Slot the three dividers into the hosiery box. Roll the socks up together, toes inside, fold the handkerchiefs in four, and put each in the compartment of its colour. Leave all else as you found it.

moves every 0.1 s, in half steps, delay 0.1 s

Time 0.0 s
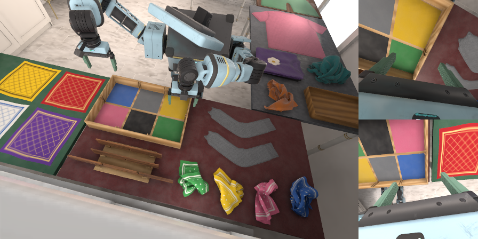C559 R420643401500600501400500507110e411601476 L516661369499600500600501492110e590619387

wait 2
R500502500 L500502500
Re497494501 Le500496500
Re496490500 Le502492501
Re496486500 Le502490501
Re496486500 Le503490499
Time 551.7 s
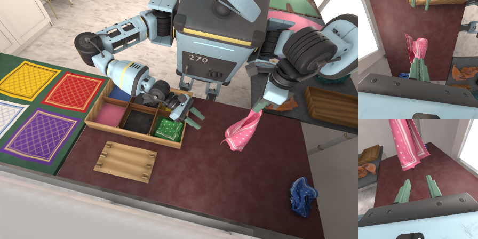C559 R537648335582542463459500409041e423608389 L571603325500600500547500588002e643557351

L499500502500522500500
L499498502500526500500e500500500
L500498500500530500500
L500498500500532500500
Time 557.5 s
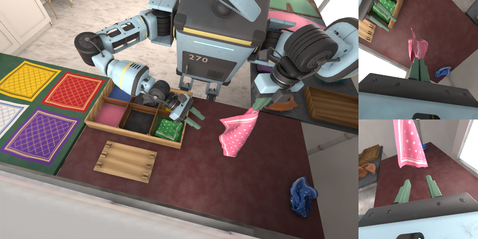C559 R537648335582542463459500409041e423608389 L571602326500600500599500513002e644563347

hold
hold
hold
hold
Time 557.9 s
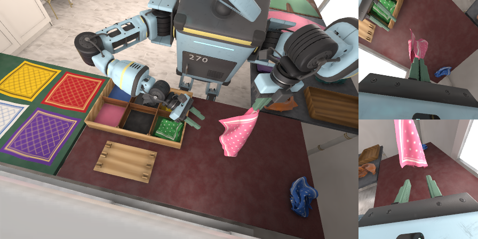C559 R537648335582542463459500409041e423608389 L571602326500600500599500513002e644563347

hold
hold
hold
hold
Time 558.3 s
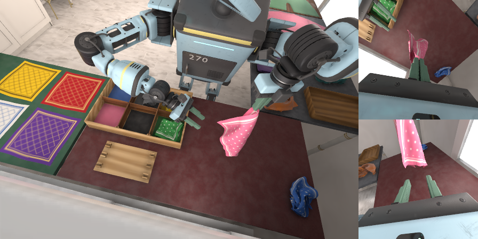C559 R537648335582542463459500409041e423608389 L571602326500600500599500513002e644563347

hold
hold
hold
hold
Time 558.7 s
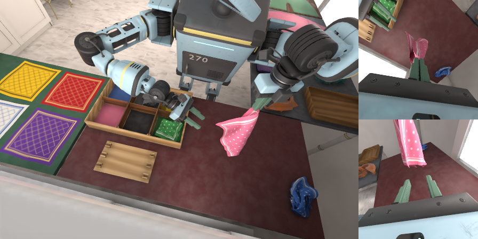C559 R537648335582542463459500409041e423608389 L571602326500600500599500513002e644563347

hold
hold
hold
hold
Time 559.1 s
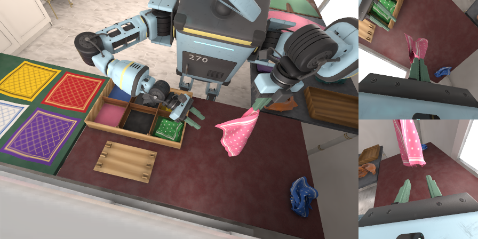C559 R537648335582542463459500409041e423608389 L571602326500600500599500513002e644563347

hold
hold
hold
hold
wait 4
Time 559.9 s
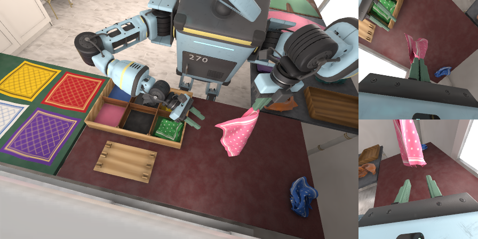C559 R537648335582542463459500409041e423608389 L571602326500600500599500513002e644563347

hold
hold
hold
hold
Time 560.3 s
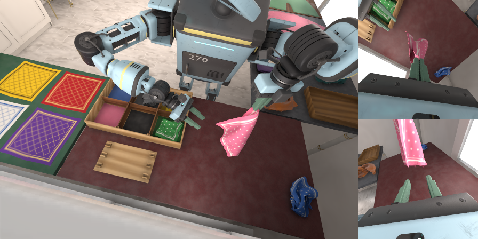C559 R537648335582542463459500409041e423608389 L571602326500600500599500513002e644563347

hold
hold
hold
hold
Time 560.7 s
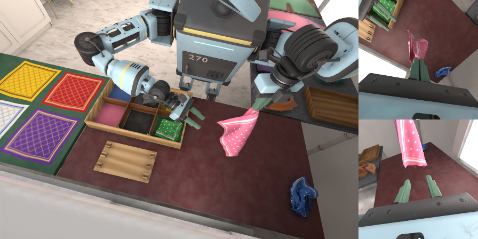C559 R537648335582542463459500409041e423608389 L571602326500600500599500513002e644563347

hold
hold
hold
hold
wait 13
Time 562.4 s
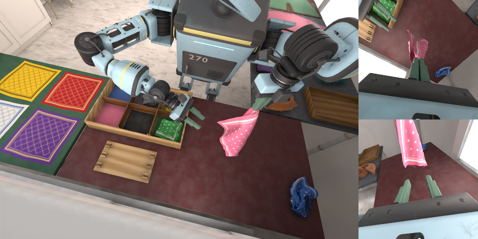C559 R537648335582542463459500409041e423608389 L571602326500600500599500513002e644563347

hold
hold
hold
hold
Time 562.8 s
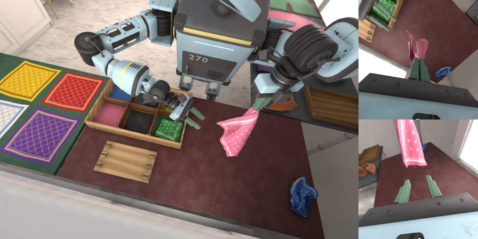C559 R537648335582542463459500409041e423608389 L571602326500600500599500513002e644563347

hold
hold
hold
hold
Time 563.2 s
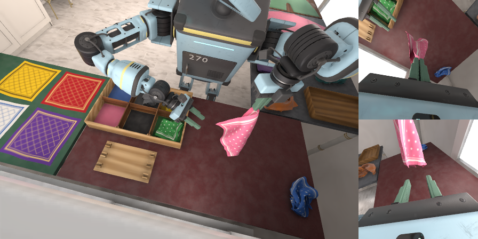C559 R537648335582542463459500409041e423608389 L571602326500600500599500513002e644563347

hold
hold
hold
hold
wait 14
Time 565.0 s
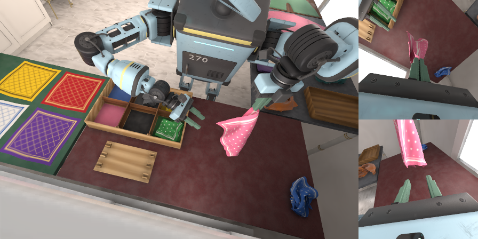C559 R537648335582542463459500409041e423608389 L571602326500600500599500513002e644563347

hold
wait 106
R509498499
R517496500500500500504
R528496500
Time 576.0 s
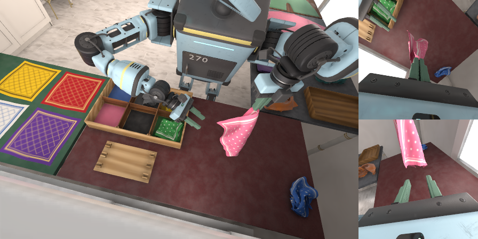C559 R537648335582542463459500409041e424608388 L571602326500600500599500513002e644563347

R535496498500500500503
R537494497
R537494499
R530494501
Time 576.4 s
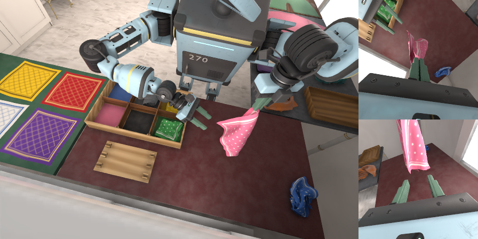C559 R544647335582543463459500409048e428613384 L571602326500600500599500513002e644563347

R520496499
R511498500
R504500501500500500503
R500500500
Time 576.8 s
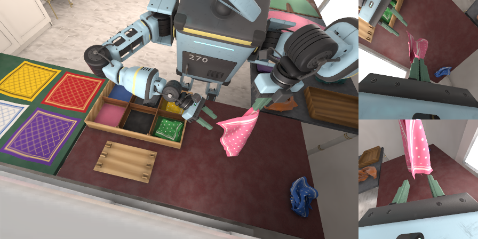C559 R549646335582543463459500409048e431616381 L572602326500600500599500513002e644563347

hold
R500500500
hold
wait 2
R505502498500500500497
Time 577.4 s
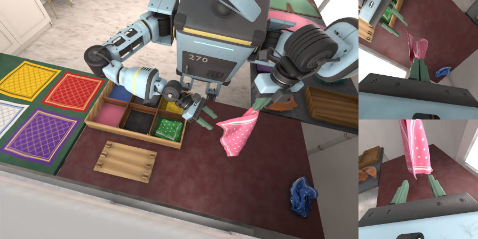C559 R549646335582543463459500409051e431616381 L571602326500600500599500513002e644563347

R510504497
R515504495500500500494
R520504493500500500490
R522504493
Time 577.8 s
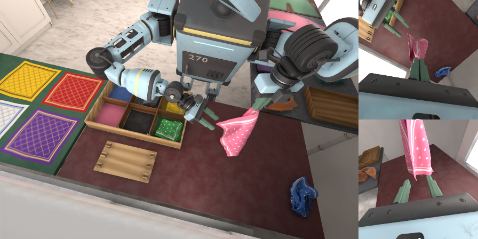C559 R552646334583543463459500409038e433617380 L571602326500600500599500513002e644563347

R520506493
R516506493
R512502496
R505500498
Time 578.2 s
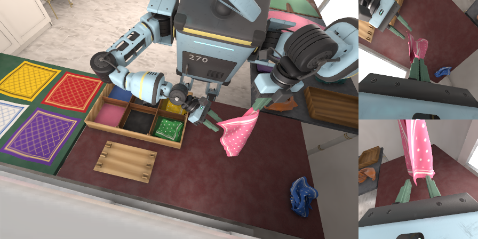C559 R556648333583543463459500409038e437619377 L571602326500600500599500513002e644563347

R503500499500502500497
R500502500500500500497
hold
hold
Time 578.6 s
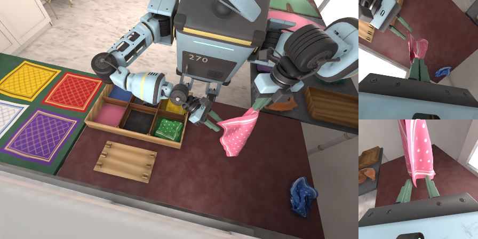C559 R556648333582543463459500409035e437620377 L571602326500600500599500513002e644563347

hold
R500500500500500500465
hold
hold
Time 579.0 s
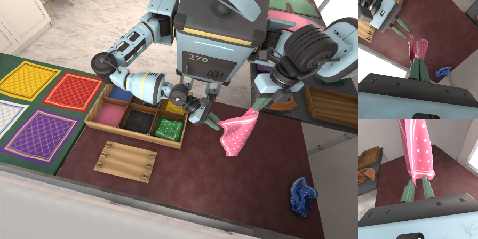C559 R556648333583543463459500409014e437620377 L571602326500600500599500513002e644563347

hold
hold
hold
hold
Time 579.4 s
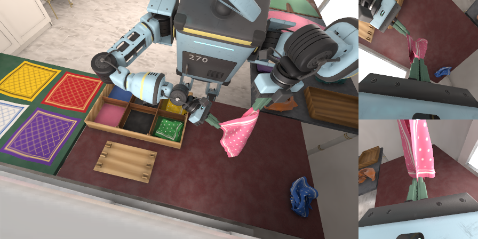C559 R556648333582543463459500409002e437620377 L571602326500600500599500513002e644563347

hold
hold
hold
hold
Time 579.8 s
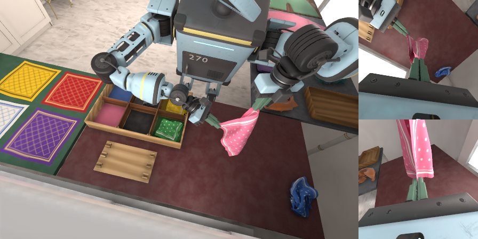C559 R556648333582543463459500409002e437620377 L571602326500600500599500513002e644563347

hold
hold
hold
hold
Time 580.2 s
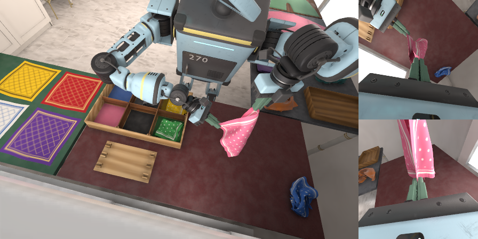C559 R556648333582543463459500409002e437620377 L571602326500600500599500513002e644563347

hold
hold
R499496502503500503500 L504502501500508500500
R497494501503500508500 L506506500500516500500
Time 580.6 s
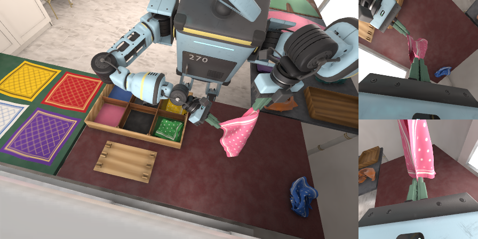C559 R556648333582543463459500409002e437620377 L572602326500600500599500512002e644563347

R496492500504498512500e503446486 L511510498500524500500
R493490502507496516500e506432485 L513512499500530500500
R493488502509496516500e509432486 L515512499500534500500
R492488503509496516500 L515510499498534499500
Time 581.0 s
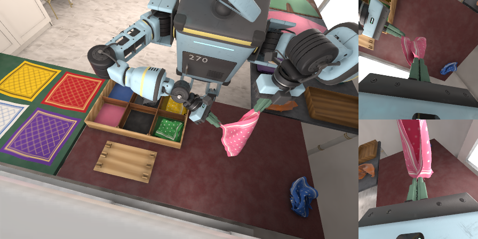C559 R555646333578552466460500408002e438610374 L574605326500600500600500493002e646565347

R492488503506494517500 L515512499500532500500
R493488502506494517500 L513512499500534500500
R493490502506496517500 L514512497500534500500e514510503
R491488501506496517500 L515512499500534500500
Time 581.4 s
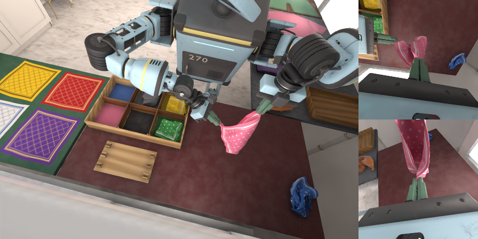C559 R553643333571565472464499407002e441595372 L578608325500600500594500465002e650569347

R492488503509496516500 L515512501500532500500
R492488503509496516500 L513512499498532499500
R493490502506496517500 L514514497498534499500
R493488502506496517500 L513514499500534500500
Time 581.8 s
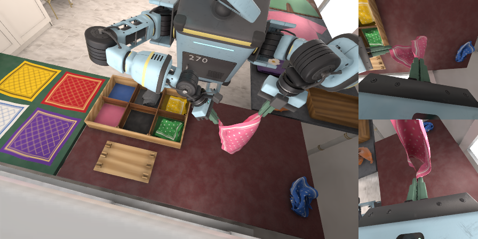C559 R551641334562575478466500406002e444589371 L581610325500600499582500442002e653572347

R493488502506496517500 L513514499501534498500
R492490503506496517500 L513514499500534500500
R492490503506496517500e521472495 L513516499500532500500
R493490502508496518500e526468495 L515516499500532500500
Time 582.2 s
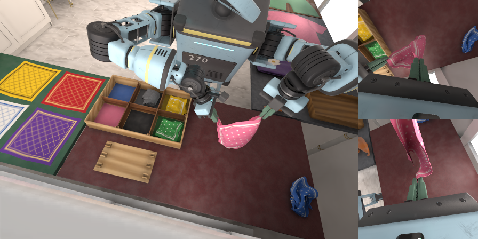C559 R549639334554582482469500405002e447585370 L583613325500600500567500425002e655575347

R491488501507496520500e526476493 L515516499500534500500
R492490503507496522500e526478493 L513520499500534500500
R493488502505496519500e528476494 L513520499498534499500
R493488502505496519500 L513520499498534499500
